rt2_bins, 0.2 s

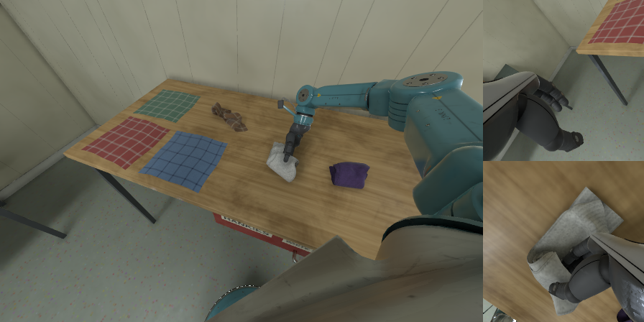R 427 -358 848, -61 72 -33, 22 -25 -94, 17, tips 15 31 125, 21 64 126, 4 64 125. L 515 380 952, 0 0 -100, -95 -30 1, 50, tips 15 -14 124, 21 -79 125, 4 -79 125. Base. Head -28 50. Camera 153 -36 1314, 57 -30 -77, -47 -88 0

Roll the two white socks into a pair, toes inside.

0 129 125 128 116 118 128 190 128 126 128 128 130 128 128 129 128 128 128 128 128 128 128 122 128 128 128 128 128 128 128 128 128 128 128 128 128 128
